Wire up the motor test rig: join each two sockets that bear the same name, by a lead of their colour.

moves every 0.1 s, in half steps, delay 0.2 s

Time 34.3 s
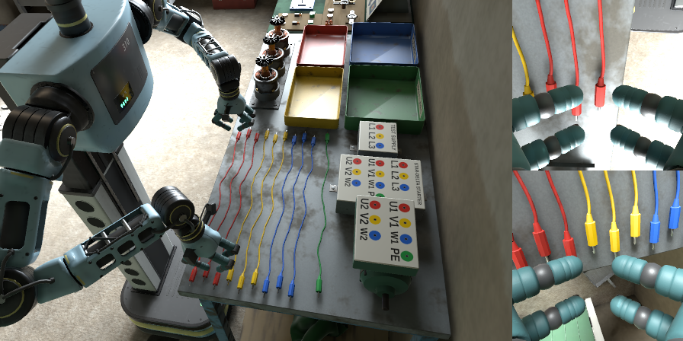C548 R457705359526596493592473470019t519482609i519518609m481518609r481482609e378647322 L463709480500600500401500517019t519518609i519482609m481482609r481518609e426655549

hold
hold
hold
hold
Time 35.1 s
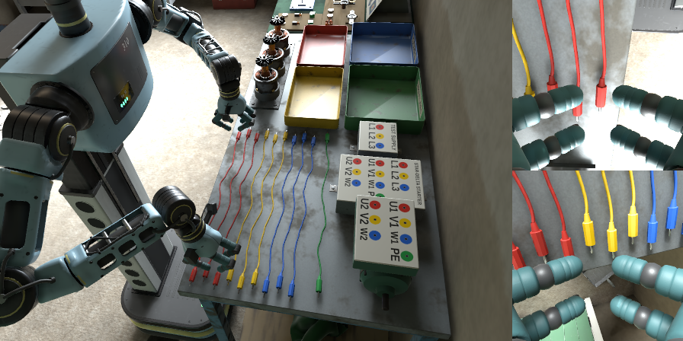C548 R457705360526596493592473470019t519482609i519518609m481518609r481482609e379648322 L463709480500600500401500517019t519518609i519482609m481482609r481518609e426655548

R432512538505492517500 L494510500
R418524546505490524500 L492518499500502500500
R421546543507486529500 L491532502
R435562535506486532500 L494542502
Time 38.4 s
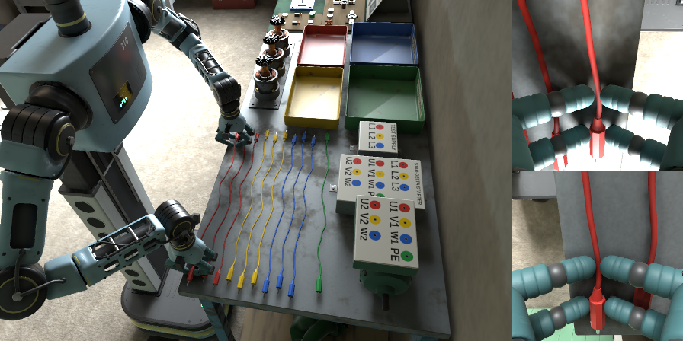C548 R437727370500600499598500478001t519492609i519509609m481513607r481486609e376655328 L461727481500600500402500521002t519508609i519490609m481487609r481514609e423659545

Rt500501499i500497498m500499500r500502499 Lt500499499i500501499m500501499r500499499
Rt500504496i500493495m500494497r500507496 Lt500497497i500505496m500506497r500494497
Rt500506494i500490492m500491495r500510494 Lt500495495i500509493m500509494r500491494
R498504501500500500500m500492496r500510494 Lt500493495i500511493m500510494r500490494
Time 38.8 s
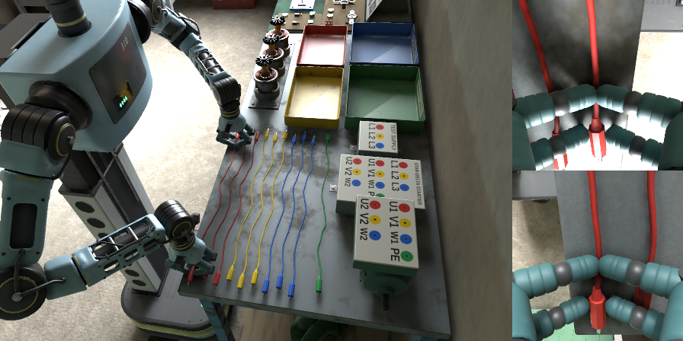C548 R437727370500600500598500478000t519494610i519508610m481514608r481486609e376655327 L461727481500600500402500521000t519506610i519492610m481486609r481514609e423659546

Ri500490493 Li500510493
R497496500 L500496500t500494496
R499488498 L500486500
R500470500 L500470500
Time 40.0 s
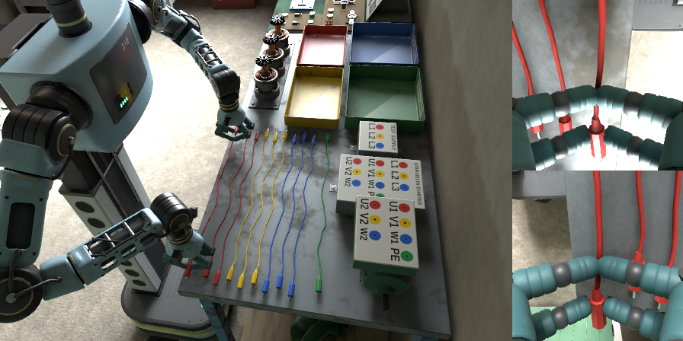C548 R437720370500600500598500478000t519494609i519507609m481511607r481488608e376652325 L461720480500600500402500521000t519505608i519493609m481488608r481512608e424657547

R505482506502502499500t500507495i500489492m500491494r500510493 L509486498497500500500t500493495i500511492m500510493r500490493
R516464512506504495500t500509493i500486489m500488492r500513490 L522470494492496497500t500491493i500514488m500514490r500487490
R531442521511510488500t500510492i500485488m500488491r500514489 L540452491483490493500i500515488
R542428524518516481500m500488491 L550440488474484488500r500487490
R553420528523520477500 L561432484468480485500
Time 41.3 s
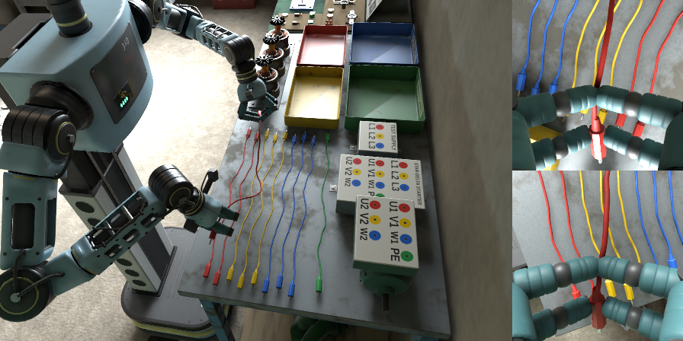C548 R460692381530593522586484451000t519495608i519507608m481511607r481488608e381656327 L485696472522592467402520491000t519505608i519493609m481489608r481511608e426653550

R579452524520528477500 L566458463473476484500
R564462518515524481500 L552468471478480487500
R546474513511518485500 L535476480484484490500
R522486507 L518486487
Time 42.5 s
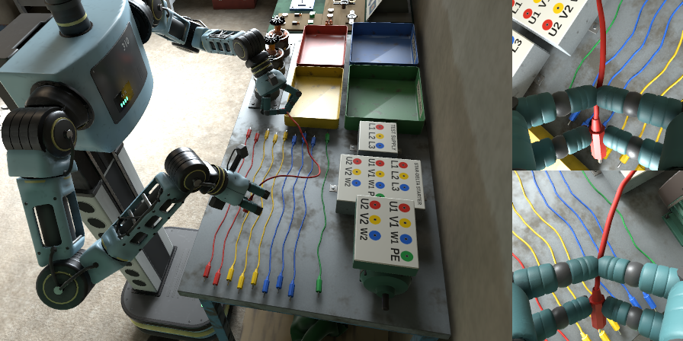C548 R481679387553580528568481429000t519495608i519507608m481511607r481488608e392666336 L504684463542577453411527464000t519505608i519493609m481489608r481511608e428661542

L504502499500500500500 B537496544
B545495554
B548495557
B545496554
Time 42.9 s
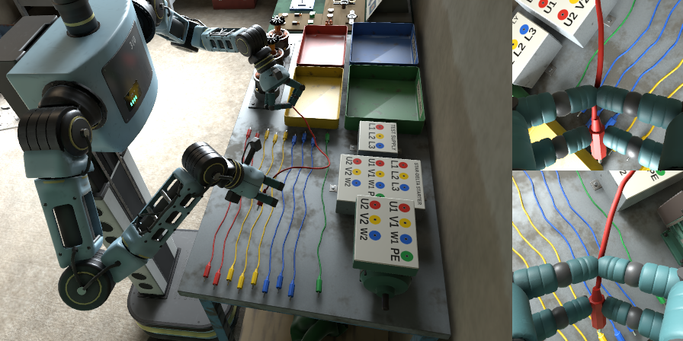C548 R492678393551580532573480434000t519495608i519507608m481511607r481488608e408666335 L509684469547577456414527457000t519505608i519493609m481489608r481511608e429661542

B537497544
R490494504 B524497530
B510499513
hold
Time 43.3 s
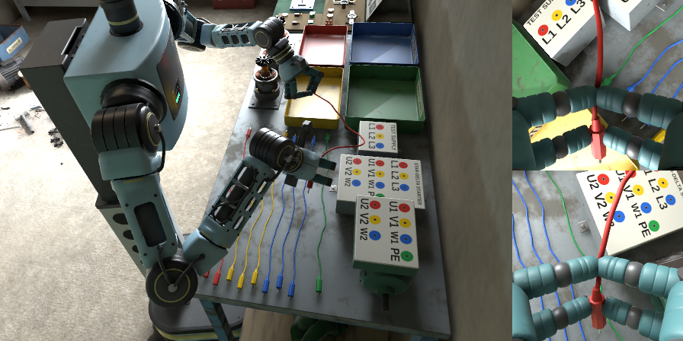C548 R519679405544580540582481446000t519495608i519507608m481511607r481488608e443666335 L524685483552577464421527444000t519505608i519493609m481489608r481511608e431661544

hold
hold
hold
hold
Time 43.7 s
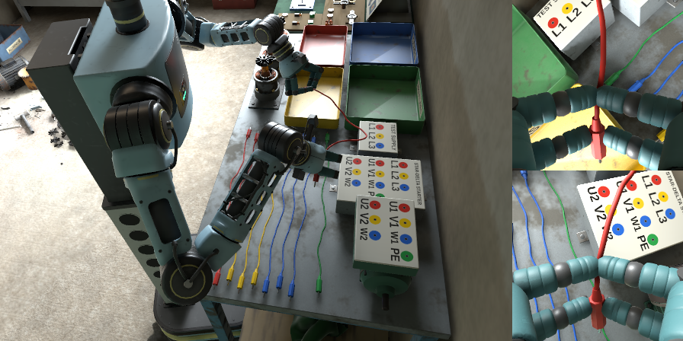C548 R520678407544580541583480448000t519495608i519506608m481511607r481488608e448666335 L523684486554577465423527442000t519505608i519493609m481489608r481511608e431661544

hold
hold
hold
Lt500491492
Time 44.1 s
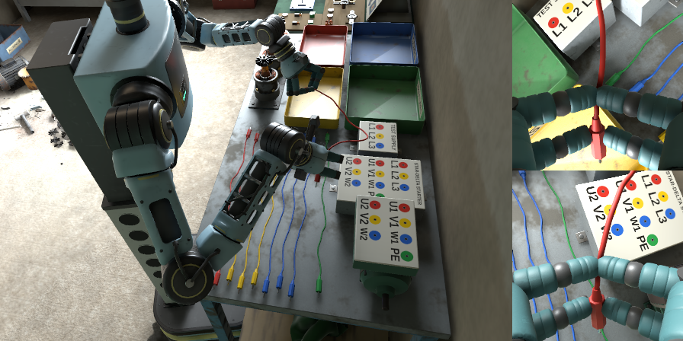C548 R522679408544580541583481448000t519495608i519506608m481511607r481488608e448666336 L524685486553577465423527442000t519505608i519493609m481489608r481511608e431661544

hold
hold
R512492508505506496500 L512492495496496495500
R529484517509512492500 L527484492492490491500
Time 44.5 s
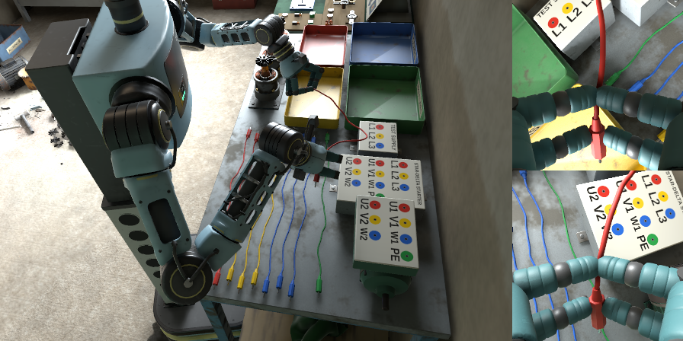C548 R521679407544580541583480448000t519495608i519506608m481511607r481488608e448666335 L524684486553577465423527442000t519505608i519493609m481489608r481511608e431661544

R552474532516522488500 L551476485486482483500
R572470540522528483500 L568472480480476480500
R583468547524532479500 L579470478476474476500
R589468547526532475500 L582472476476474473500
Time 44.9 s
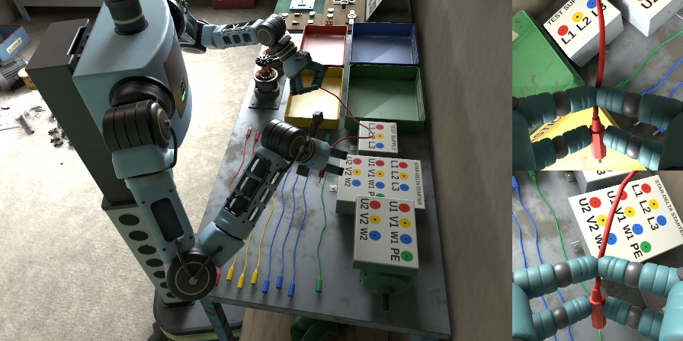C548 R527676411551576541578481440000t519495608i519506608m481511607r481488608e451669342 L530682485560572465429528436000t519505608i519493609m481489608r481511608e434665539

R590474549527530473500 L584474474475476471500
R593480549529528472500 L584480472476476470500
R595486547530524471500 L584486472475480469500
R598496545530522468500 L586492470474482467500
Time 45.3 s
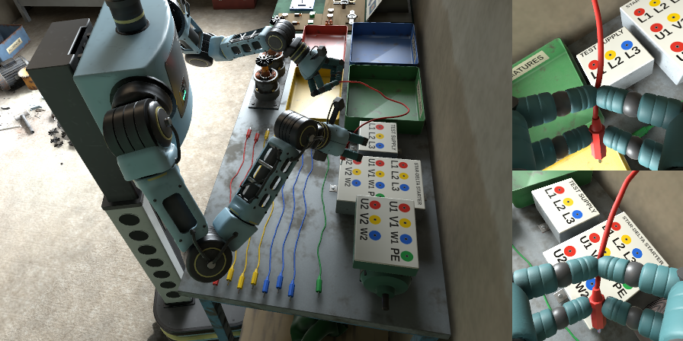C548 R541672418565563541565481426000t519495608i519506608m481511607r481488608e455673351 L543677481573559465442528424000t519505608i519493609m481489608r481511608e438670532

R598506542532516467500 L584500472471486467500
R595516539533512465500e511508555 L578508471471490467500
R590528533533508465500 L570518473471492467500
R585540527535506467500 L563528474470492468500t500491493
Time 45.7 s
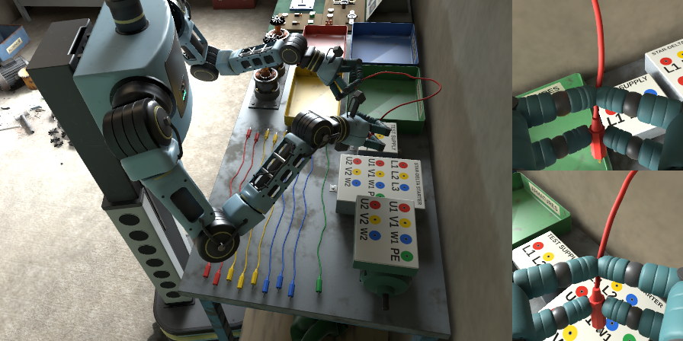C548 R561670428581541542551487415000t519495608i519506608m481511607r481488608e458676366 L561675476587536466456524413000t519505608i519493609m481489608r481511608e443675518

R575552519536506468500 L555540478470490468500
R564562513537508470500 L544548480469488471500
R551572506531510475500 L532554485475488477500
R538572501524510482500 L521556487483490483500
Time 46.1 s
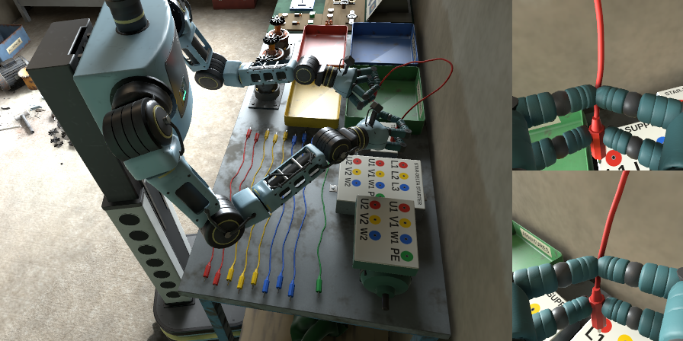C548 R576677433588516545546497411000t519495608i519506608m481511607r481488608e461676374 L572680472593513466464515408000t519505608i519493609m481489608r481511608e448676511

R524562497 L510548494491494489500
R514546495 L503536495496496495500
R505526496502502499500
hold
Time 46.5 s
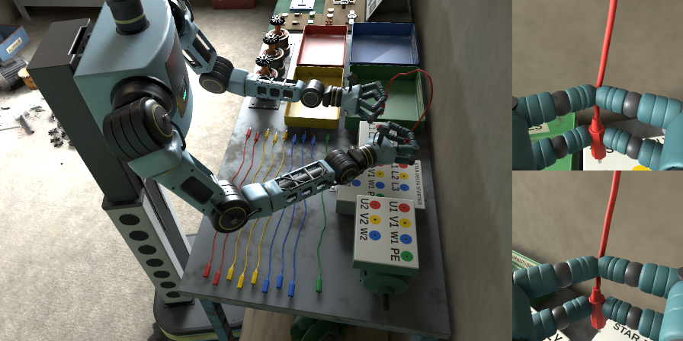C548 R583688433591501542542504409000t519495608i519506608m481511607r481488608e464674380 L577689470596501470471509405000t519505608i519493609m481489608r481511608e451676507

L497500500
hold
hold
hold
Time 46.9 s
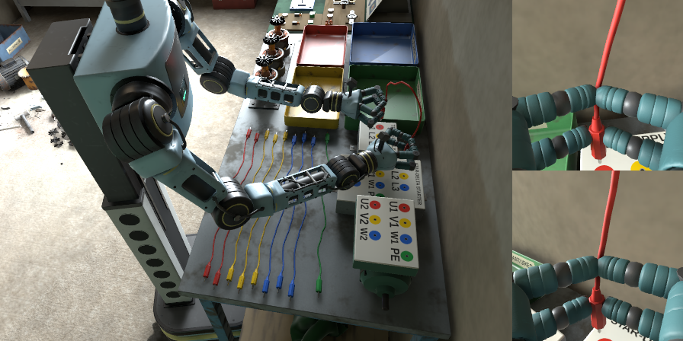C548 R584691433591501541541505409000t519495608i519506608m481511607r481488608e465674381 L577691470596501471471509405000t519505608i519493609m481489608r481511608e451676507

R499498498
L499498498
R500496497
hold
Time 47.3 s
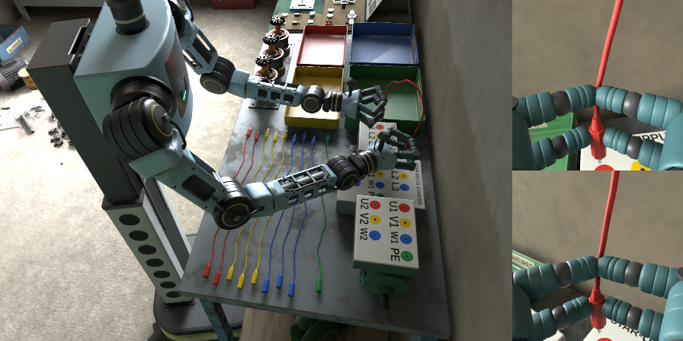C548 R584691433591501541541505409000t519495608i519506608m481511607r481488608e465674381 L577691470596501471471509405000t519505608i519493609m481489608r481511608e451676507

R499498498
hold
hold
hold
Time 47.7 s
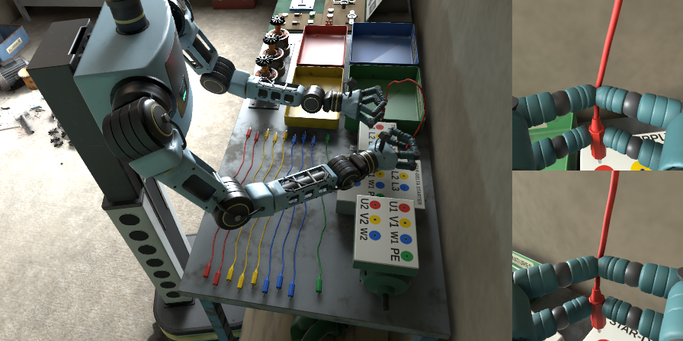C548 R584690432591501541541504409000t519495608i519506608m481511607r481488608e465674381 L577691470596501471471509405000t519505608i519493609m481489608r481511608e451676507

hold
R496512495500500503500 L497508497499502498500
R496524493498502504500 L498518494
R496528493 L496524495
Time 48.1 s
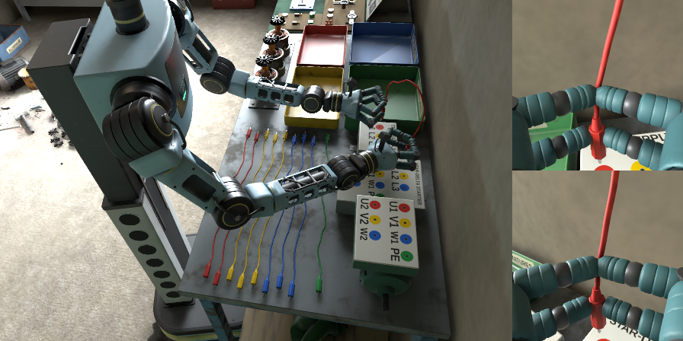C548 R584691432591501541541505409000t519495608i519506608m481511607r481488608e465674381 L577691470596500471471509405000t519505608i519493609m481489608r481511608e452676507

R497524497 L497522497
R499518498 L497520500
R497516500 L497516500
R497514500 L497514500
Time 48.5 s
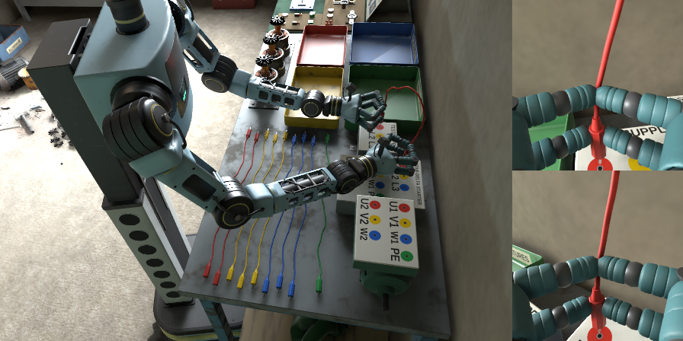C548 R584696431592503540540505408000t519495608i519506608m481511607r481488608e465674381 L577695469595500470470508405000t519505608i519493609m481489608r481511608e453675507

R497510500 L497510500
R497506500 L499508498
hold
L499502498
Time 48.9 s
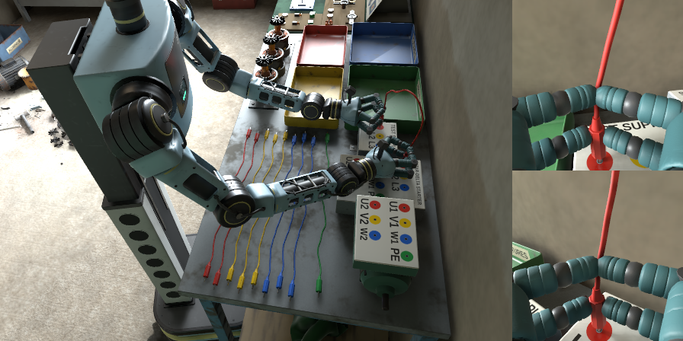C548 R584697431592503540540505408000t519495608i519506608m481511607r481488608e466674382 L576697469595500470470508405000t519505608i519493609m481489608r481511608e454675507

hold
hold
R500508500t500511490i500483485m500485488r500516486 L500508500t500489490i500517483m500516486r500484486
R500516500t500516484i500477474m500479478r500522476 L500514500t500484484i500523472m500523476r500478476
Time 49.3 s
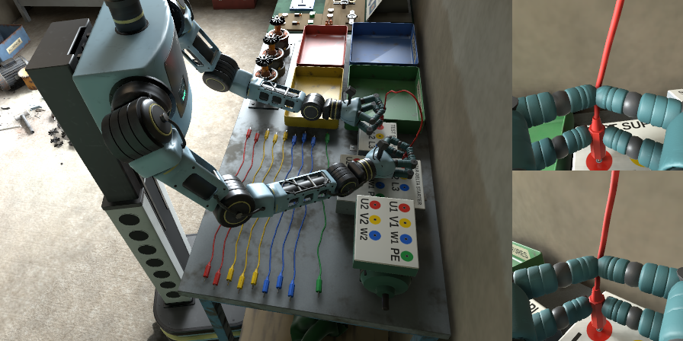C548 R584698432592503540540505408000t519495608i519506608m481511607r481488608e466673382 L577697469595500470470509405000t519505608i519493609m481489608r481511608e454675507

R501520502t500517482i500476471m500478475r500524473 L500518500t500483483i500524470m500524474r500477474
R501522502 L502520499i500524470r500477474
R501526502m500478476 L502524499m500523474
R503530500 L502526499
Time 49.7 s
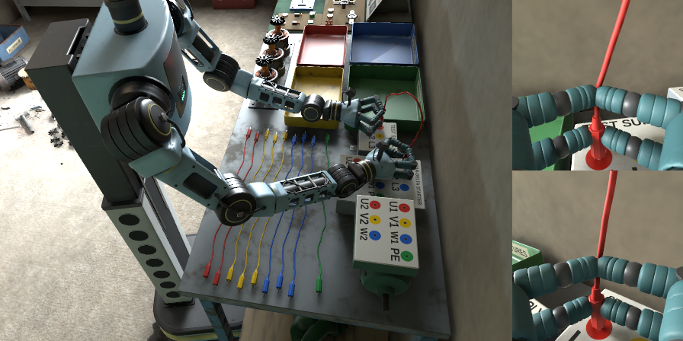C548 R584699432592502540540504408000t519495608i519506608m481510606r481489608e467673382 L577699469595500470470509405000t519505608i519494609m481489608r481511607e455674507

L503526500t500483483m500523473
hold
R503520500500500503500
hold
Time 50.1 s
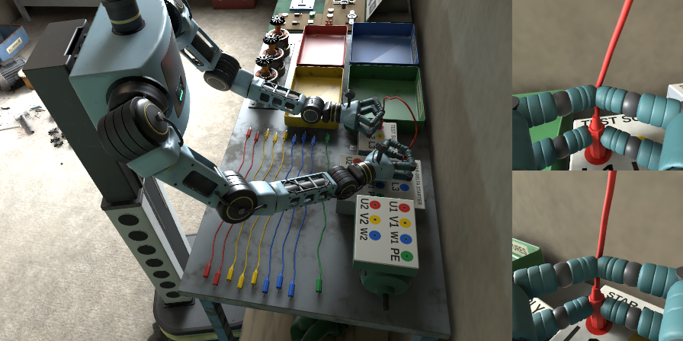C548 R584700432591502540540504409000t519495608i519506608m481510606r481489608e469672383 L576700469595499470470509405000t519504608i519494609m481489608r481510607e457673507

hold
hold
R503510500 L504508499
R503502500i500477472m500478477r500523474 L504500499t500484483m500523474
Rt500511488i500483481m500483484r500518482 Lt500490489i500518480m500518482r500482483
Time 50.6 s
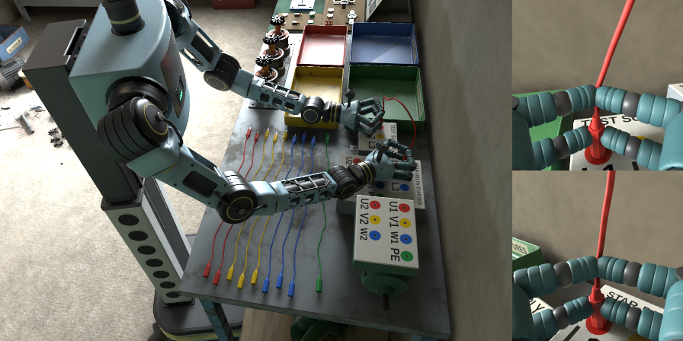C548 R584700432591503540540504409000t519495608i519506608m481510606r481489608e469672383 L576700469595499470470509405000t519504608i519494609m481489607r481510607e457673507

Rt500498497i500498495m500496497r500506495 L503500500t500502497i500503493m500505495r500495495
R501502502t500488501i500511501m500507503r500494501 Lt500512501i500490500m500494501r500506501
Rt500487502i500513502m500509503r500493502 Lt500513502i500487501m500493502r500508502
Rt500488502i500514502m500509503r500493501 Lt500511503i500487503m500492502r500508503
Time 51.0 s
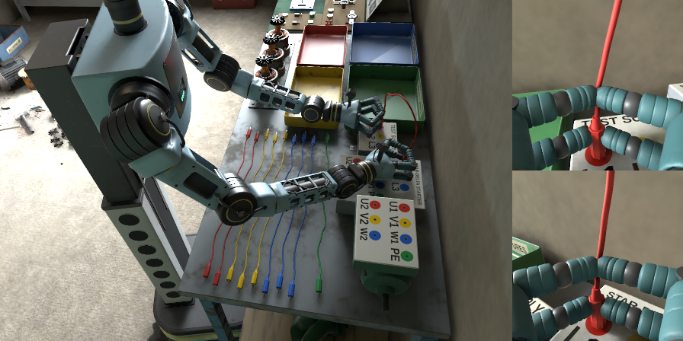C548 R584700432591504540540504409000t519493607i519506607m481511606r481488608e468673382 L577700469595500470470508405000t519507607i519494607m481488607r481511607e456674507

Rt500495501i500507501r500495501 Lt500505501i500493501r500506502
Rt500499500i500502500m500502500r500498500 Lt500501500i500498500m500498500r500502500
R493496498t500501500i500499500m500499500r500501500 L492496499m500501500r500499500
R486494493r500501500 L486494502
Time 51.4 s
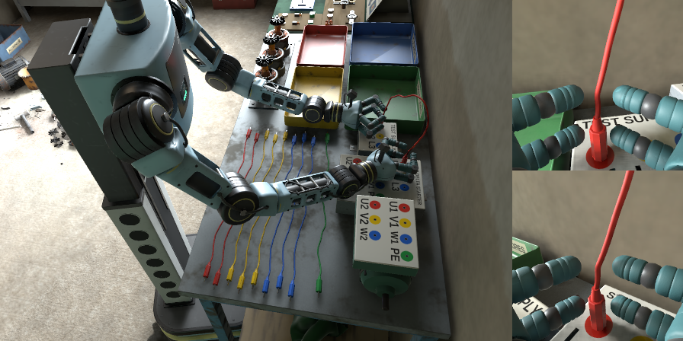C548 R585701432591504540540505409022t519481609i519519609m481519609r481481609e468673383 L578700469595500470470508405021t519519609i519482609m481481609r481519609e456674507

R475490490t500501500 L476492505r500499500
R454486493498498504500 L463484509503502500500
R435480496494498511500 L452480512508504503500
R427480495487500522500 L450480512514510507500
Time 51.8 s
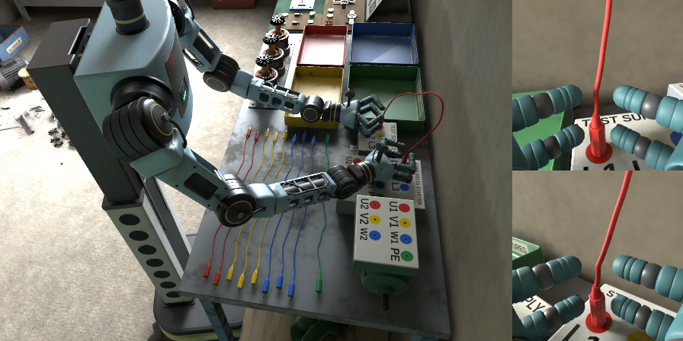C548 R583700431591503540540505409020t519482609i519518609m481518609r481482609e465674381 L576700470595500470470508405021t519518609i519482609m481482609r481518609e453675508

R430482492484502530500 L454484511521512508500
R431486488482504537500e438516502 L457490508525516510500
R432488486483504541500 L456494507527516513500
R425490478484504543500 L453496507529516515500
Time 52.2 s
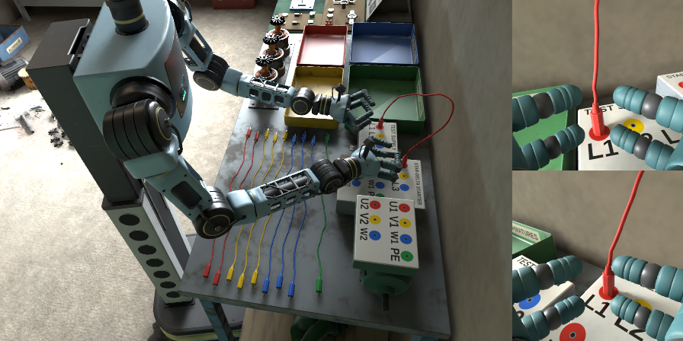C548 R572697430590516540540503408020t519482609i519518609m481518609r481482609e452679379 L568697471594506466466514407021t519518609i519482609m481482609r481518609e445676513

R418490473486502544500 L449498505530516513500
R409492468486496544500 L446500505532518515500
R405494464486492544500 L440502505533520516500
R399498458486484542500 L437504504533522519500e492462570
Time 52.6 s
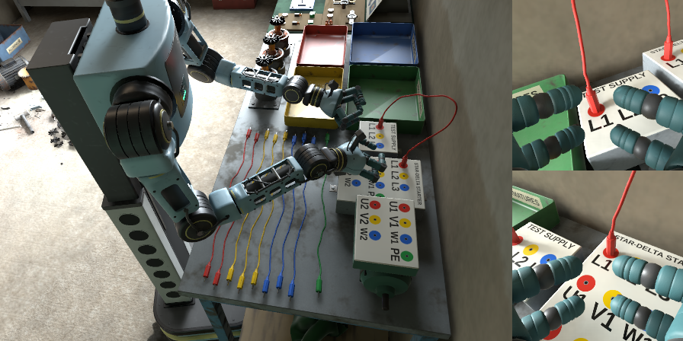C548 R557696426582545535537504407020t519482609i519518609m481518609r481482609e441681377 L559697473589522460455528415021t519518609i519482609m481482609r481518609e438674524

R397502455485480540500 L436508503534522521500e498456571
R396504451483474536500 L435512501535522522500
R396506448484470533500e478486421 L435512501534524524500
R399508445483466529500 L435512501534524524500
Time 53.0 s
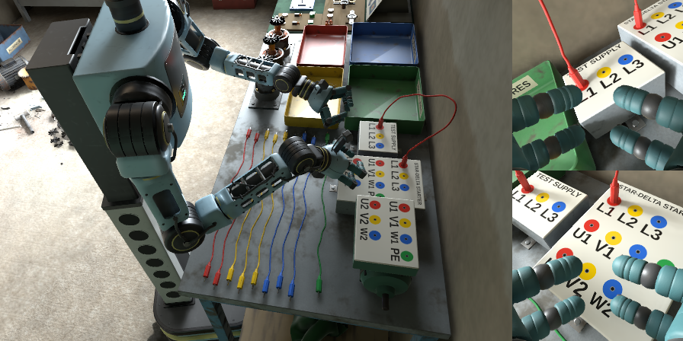C548 R540696419566566536544505410020t519482609i519518609m481518609r481482609e436681367 L548698473580540455441537428021t519518609i519482609m481482609r481518609e437667536

R400510444480464526500 L438514502533524522500
R403514444480462523500 L439516500531524523500
R405514443479462521500 L442518500532526525500
R409516441479462518500 L442518500532526525500
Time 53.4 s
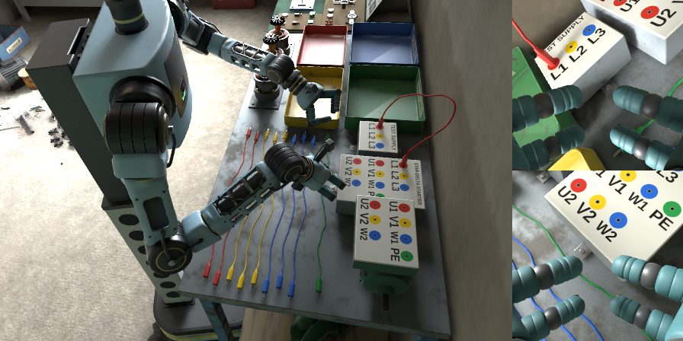C548 R524697411549578539558504419020t519482609i519518609m481518609r481482609e432678356 L538701473569557455429541443021t519518609i519482609m481482609r481518609e438662542

R413518440478462517500 L442520500532526525500
R415520439476462515500 L443520499531526526500
R418522439475464514500 L445520501531526526500
R422524438475464511500 L448520501531526526500
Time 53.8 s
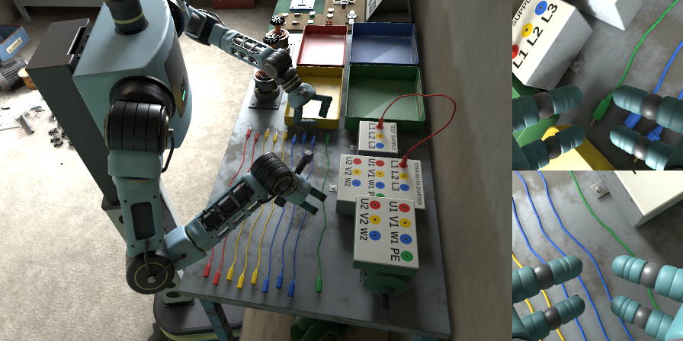C548 R508700401532587538574501433020t519482609i519518609m481518609r481482609e426672344 L527704474553574458416539462021t519518609i519482609m481482609r481518609e440656546

R425526438475466511500 L449522502531526523500
R430528439475468511500 L449522499531526523500
R435530438474470510500 L450524501532526525500
R440530438474472510500 L453524501532524525500
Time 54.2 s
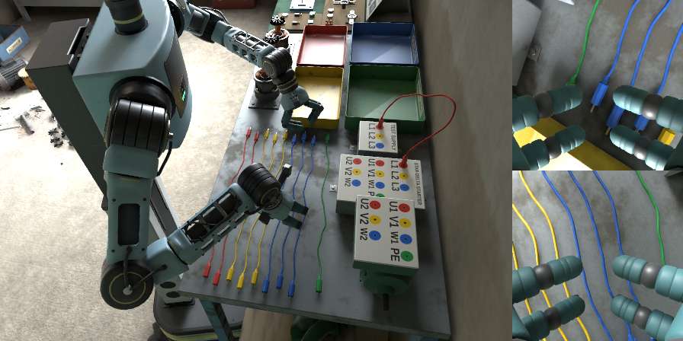C548 R494704390519594530587498451020t519482609i519518609m481518609r481482609e419664334 L518708474535588467406531483021t519518609i519482609m481482609r481518609e444655546

R444532440474474510500 L456524501532524525500
R450536440472476511500 L457524503531524523500
R457538439474480512500 L460522503531524523500
R467536444475482514500 L464522505530524522500
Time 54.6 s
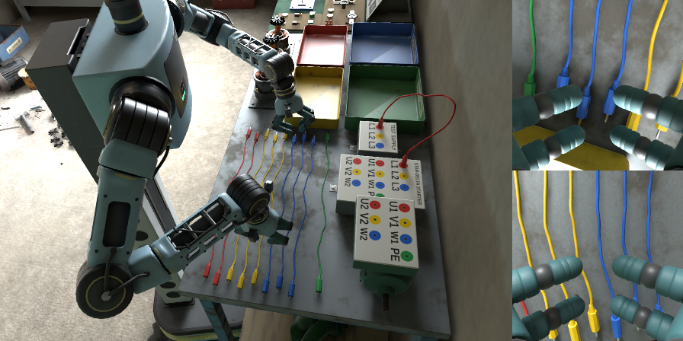C548 R483709379510598518594497467020t519482609i519518609m481518609r481482609e415655327 L509713474518596480402518502021t519518609i519482609m481482609r481518609e449656543

R475534450478486511500 L468520506527520519500
R484530461485490508500 L476516505519514513500
R489524470 L480512504
R493514483 L487506503
